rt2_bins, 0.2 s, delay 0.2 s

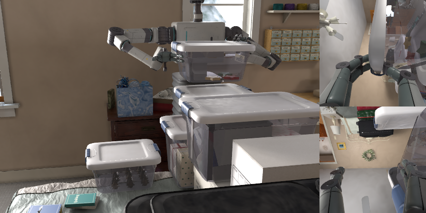R 637 -339 697, 100 -3 0, 3 100 -1, 126, tips 0 -75 146, 12 74 147, -12 74 146. L 468 94 759, 72 -68 16, 14 -10 -99, 13, tips 0 19 144, 12 -11 145, -12 -10 145. Camera 2314 -667 911, -95 16 -26, 17 99 -1

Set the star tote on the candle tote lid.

0 131 133 113 128 128 129 0 128 128 128 128 128 128 128 128 128 127 132 113 128 128 129 255 128 128 128 128 128 128 128 128 128
